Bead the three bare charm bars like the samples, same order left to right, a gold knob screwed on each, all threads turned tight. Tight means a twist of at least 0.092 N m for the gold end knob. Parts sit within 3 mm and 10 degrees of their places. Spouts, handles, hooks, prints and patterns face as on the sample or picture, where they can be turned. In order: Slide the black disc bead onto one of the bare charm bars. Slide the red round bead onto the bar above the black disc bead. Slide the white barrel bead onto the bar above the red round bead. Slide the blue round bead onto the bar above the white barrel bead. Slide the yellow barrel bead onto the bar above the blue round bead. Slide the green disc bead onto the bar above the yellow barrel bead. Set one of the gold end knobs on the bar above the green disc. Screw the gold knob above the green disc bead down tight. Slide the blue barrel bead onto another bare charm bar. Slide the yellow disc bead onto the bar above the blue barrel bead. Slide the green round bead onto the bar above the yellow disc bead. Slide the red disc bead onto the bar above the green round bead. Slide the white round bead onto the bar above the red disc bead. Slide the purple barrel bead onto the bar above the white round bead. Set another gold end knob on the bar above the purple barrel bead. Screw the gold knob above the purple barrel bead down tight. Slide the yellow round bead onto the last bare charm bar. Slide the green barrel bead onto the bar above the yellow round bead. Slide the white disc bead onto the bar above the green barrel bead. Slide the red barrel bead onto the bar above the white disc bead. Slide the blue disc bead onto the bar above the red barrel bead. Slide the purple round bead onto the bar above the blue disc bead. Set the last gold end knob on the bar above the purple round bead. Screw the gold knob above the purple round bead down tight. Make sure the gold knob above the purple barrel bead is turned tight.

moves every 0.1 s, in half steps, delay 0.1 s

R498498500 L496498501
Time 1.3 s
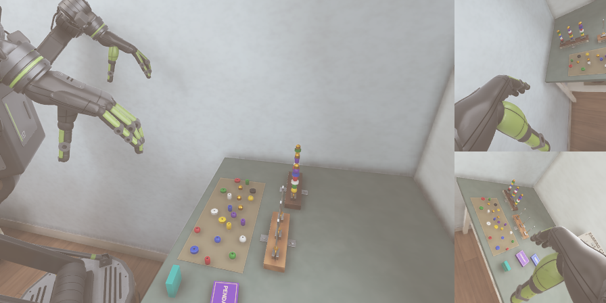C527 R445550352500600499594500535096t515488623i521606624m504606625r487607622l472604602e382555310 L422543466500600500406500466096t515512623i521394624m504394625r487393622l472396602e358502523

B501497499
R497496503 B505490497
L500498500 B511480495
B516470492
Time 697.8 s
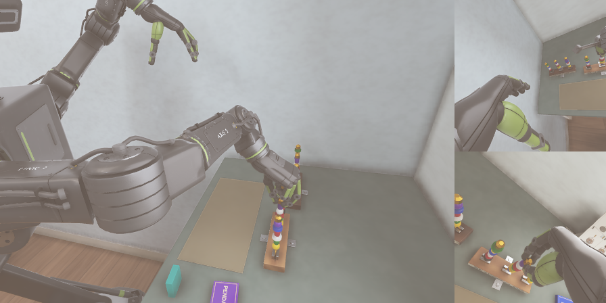C527 R530602379500600500596500471004t513536623i525555624m505556625r490543556l478542550e469547318 L464528442500600500403500477096t515512623i521394624m504394625r487393622l472396602e397507493

hold
R499494503500508500500
R499494503500514500500
R499494503500512500500t510523490
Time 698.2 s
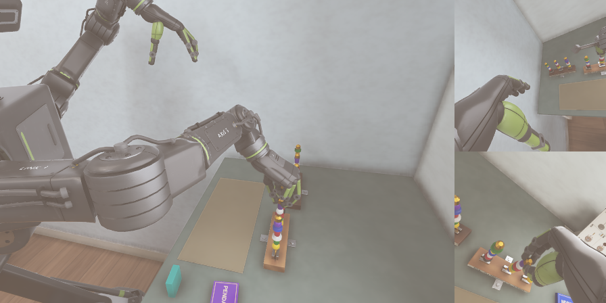C527 R530602379500600500594500466004t512536623i525554624m505556625r490543556l478542550e469547320 L464528441500600500403500477096t515512623i521394624m504394625r487393622l472396602e397507493

hold
hold
R499494503500508500500
R499494503500514500500
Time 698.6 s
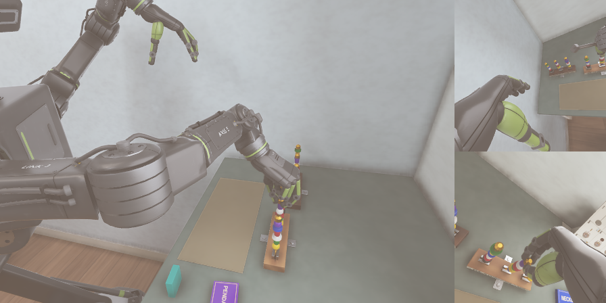C527 R530602379499600500592501462004t512536623i525554624m505556625r490543556l478542550e469547321 L464528441500600500403500477096t515512623i521394624m504394625r487393622l472396602e397507493

hold
R499494503502504499500
hold
Rt512522490i496489495m501488493
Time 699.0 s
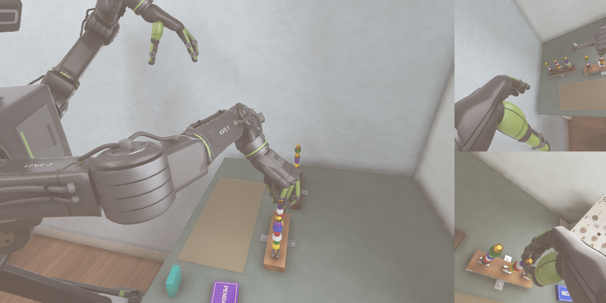C527 R530602379500600501591501458004t512537623i525554624m505556625r490543556l478542550e470547322 L464528441500600500403500477096t515512623i521394624m504394625r487393622l472396602e397507493

R498498501t505521491i497491496m501488494
hold
hold
hold
R499496503500496500500t507518493i497493497m498488494
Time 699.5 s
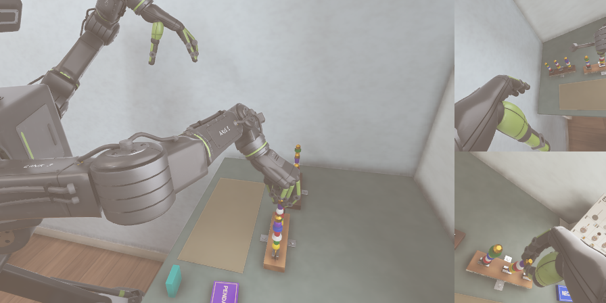C527 R530602379500600501591500458004t511536623i525554624m507557626r490543556l478542550e470547322 L464528442500600500403500477096t515512623i521394624m504394625r487393622l472396602e397507493

R499494503500492500500t503508498i499497499m499495498
R499494503500486500500t500499500i500501500m500501500
R499494503500476500500t500497500i501503500m501503500
R499496503500454500500t500496500i501505500m501505500
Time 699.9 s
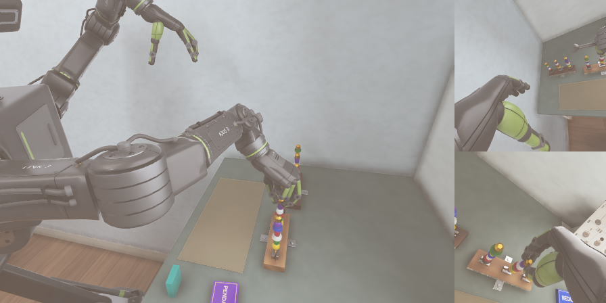C527 R531602379500600500595500468009t510533623i525556624m507559626r490543556l478542550e469547320 L464528442500600500403500477096t515512623i521394624m504394625r487393622l472396602e397507493

R498498501500436500500t503494500i500508500m500508499r500498503l500499503
R497500497500428500500t504494501i499507501r500497504e488506445
R497498497500430500500t504497501i499505501m499503500r500498506l501498506
R497498497500456500500t502500501l501499503
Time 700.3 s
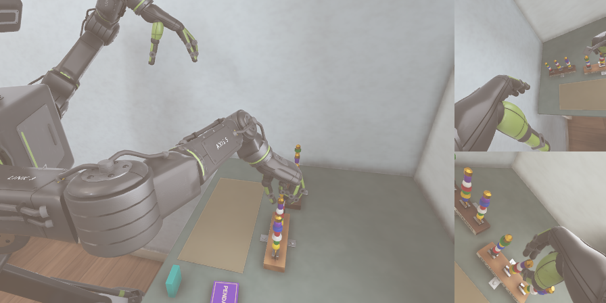C527 R531602380500600500598500518023t514527624i524564625m507567625r490540560l478540554e467549309 L464528442500600500403500477096t515512623i521394624m504394625r487393622l472396602e397508494

Rm500499500
Rt501501500m500499500r500500502l500500502
R498498501500500500500r500500502
Rr500500502
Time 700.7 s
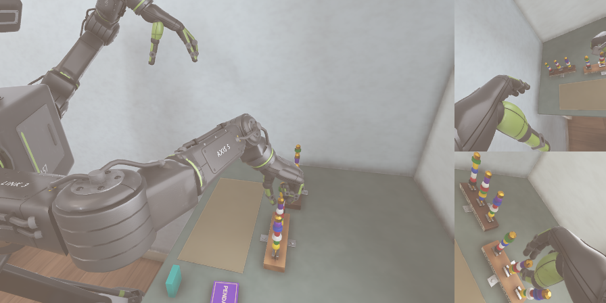C527 R530602380500600500597500525022t515528624i524565625m506566625r490540564l478540558e466549307 L464528442500600500403500477096t515512623i521394624m504394625r487393622l472396602e397508493

Rr500500502l500500502
Rr500500502
hold
R497500499l501499501
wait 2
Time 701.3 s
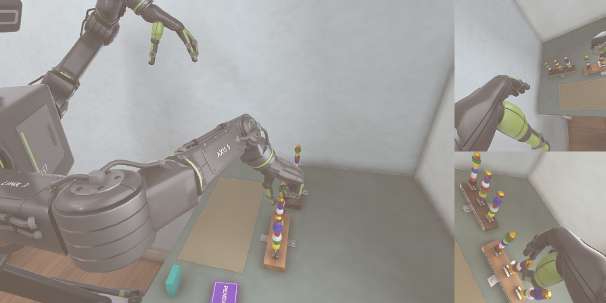C527 R530602379500600500597500525022t515528624i524565625m506566625r490540566l479539560e466549307 L464528442500600500403500477096t515512623i521394624m504394625r487393622l472396602e397508493

hold
R496496495t500505500i500495500m500495500
R495496493501500502500
Ri500495500m500495500
Rt500504500i500495500m500495500
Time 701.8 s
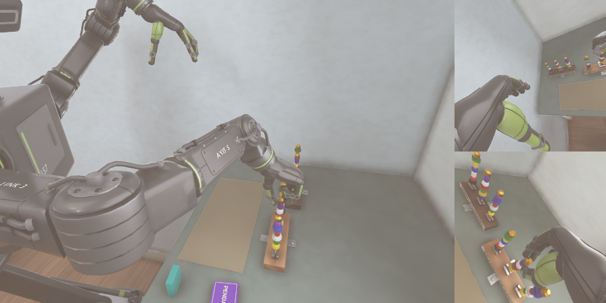C527 R530602378499600501597501525013t515533624i524561626m506561626r490540566l479539560e466549306 L464528442500600500403500477096t515512623i521394624m504394625r487393622l472396602e397508493

Rt500504500i499499500m500494500
Rt500504500m500499499
Rt500505498i499495498m500497498l500500499
Rt501513495i499491497m499493496r500500497l500500498
Rt502517493i498488496m499490495l501500497
Rm499490496r500500497
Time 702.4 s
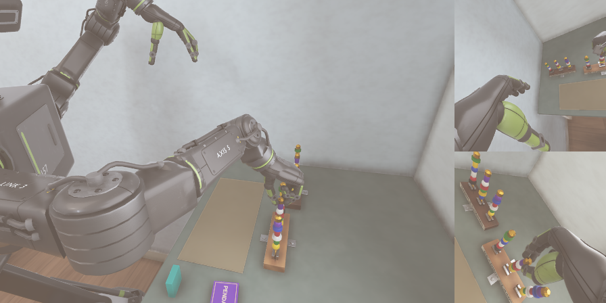C527 R530602379499600500597501525008t515536624i524559625m506559625r490540565l479539558e466549307 L464528442500600500403500477096t515512623i521394624m504394625r487393622l472396602e397508493

Rt502517494r500500497l501501497
R498496501500504500500r500500497
R498496501500524500500r500500497l500500498
R497496499499544498500t502518493i498489496r500500497l500500498
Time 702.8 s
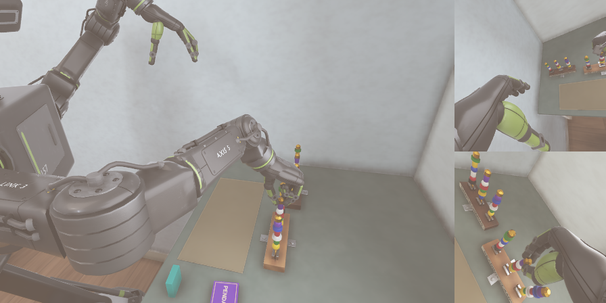C527 R530602379499600501598501521007t515536624i524558625m506557625r490540561l479540555e467549308 L464528442500600500403500477096t515512623i521394624m504394625r487393622l472396602e397508493

R498496501499554498500t503520492i498488496m500492496l500500498e511490541
R498496501500552500500r500501497l500501498
R499496498500532500500t504520492l500501498
Rt505521492m500491496
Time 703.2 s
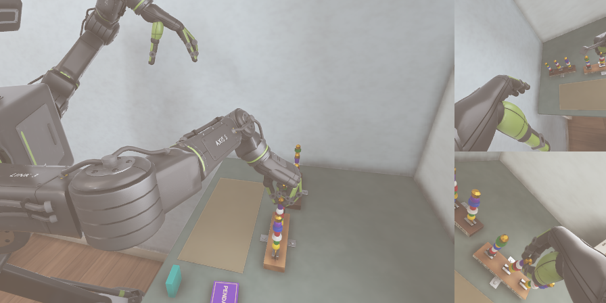C527 R530602379499600501599501485005t513537623i525556625m506557625r490541558l479540553e468548315 L464528442500600500403500477096t515512623i521394624m504394625r487393622l472396602e397507494

Rm500490495r500501499l500501499
Rt506522491i497490496
R497496499500502500500r500501499l500501499
R498496501500516500500t506523490i497489495r499501499
R498496501500528500500
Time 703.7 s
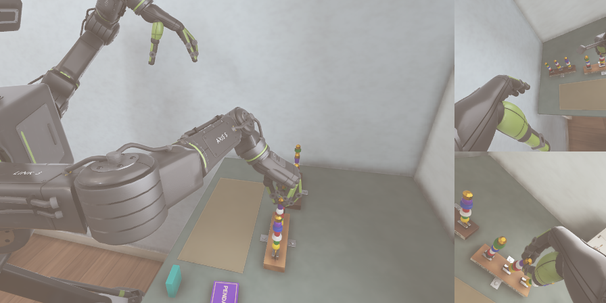C527 R530602379499600501598501481005t513537624i525556625m507557625r490542556l478542551e469548316 L464528442500600500403500477096t515512623i521394624m504394625r487393622l472396602e397507494

R498494501500522500500
hold
Rt509523490m499489494r500501500
hold
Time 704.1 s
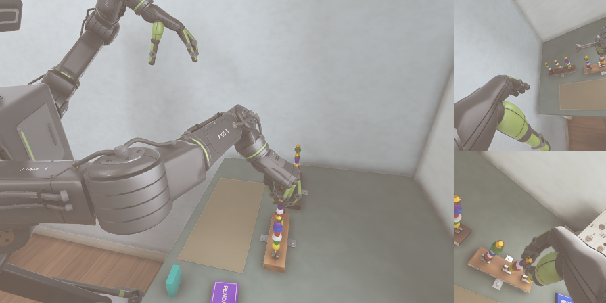C527 R530602379499600501595501469005t512537623i525555625m507558625r490542556l478542551e469548319 L464528442500600500403500477096t515512623i521394624m504394625r487393622l472396602e397507494

R499496498500504500500
R500494500500516500500
R498494501500528500500
R498494501500522500500e504496528
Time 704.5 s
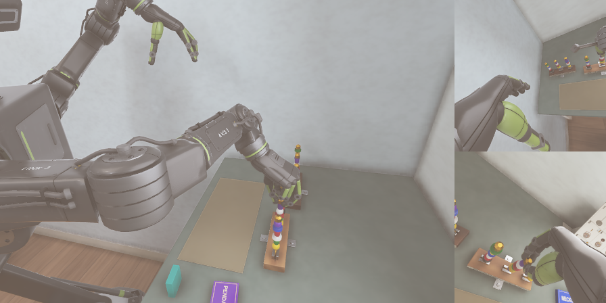C527 R530602379499600501591501459005t511537623i525555624m507558625r490543556l478542551e470548322 L464528442500600500403500477096t515512623i521394624m504394625r487393622l472396602e397507494

Rt511523490m498487494
hold
R499494498t513523490
R499494498500502500500
R499494498500510500500
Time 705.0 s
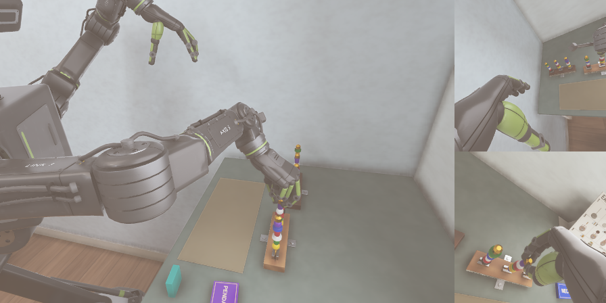C527 R530602379499600501590501456004t511537623i525555624m506558625r490543556l478542551e470548323 L464528442500600500403500477096t515512623i521394624m504394625r487393622l472396602e397507493

R500494500500514500500
R500494500500510500500
Rt514523490i496490496m500489495
hold
